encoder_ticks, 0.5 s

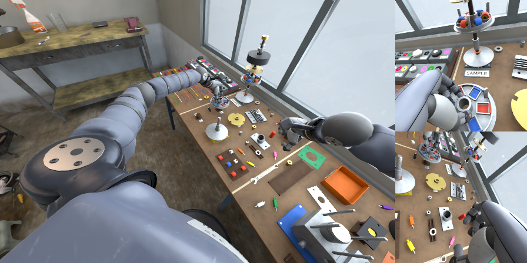R joints 86 37 -87 114 57 -70 58, 521 -49 974, 0 0 -100, 91 42 0, 25, tips 16 19 106, 16 75 108, 6 43 74, -10 40 66, -22 39 59. L joints 70 42 -75 55 86 -41 19, 729 314 871, 3 -36 -93, -100 -8 0, 13, tips 15 -26 124, 15 -65 125, 7 -44 68, -10 -40 61, -21 -40 55. Torso joints 680. Base. Head 35 52. Camera 112 44 1384, 50 36 -79, 58 -81 0
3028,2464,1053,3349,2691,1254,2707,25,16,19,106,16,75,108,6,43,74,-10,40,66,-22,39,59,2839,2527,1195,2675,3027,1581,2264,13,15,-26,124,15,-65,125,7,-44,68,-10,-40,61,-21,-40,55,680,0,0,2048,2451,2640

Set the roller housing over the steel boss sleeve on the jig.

3028,2464,1053,3351,2690,1253,2708,25,16,18,106,17,75,107,6,43,74,-10,40,66,-22,39,59,2903,2643,1185,2928,2935,1497,2464,0,19,-59,111,21,-33,110,7,-45,63,-10,-41,57,-21,-41,51,680,0,0,2048,2451,2640
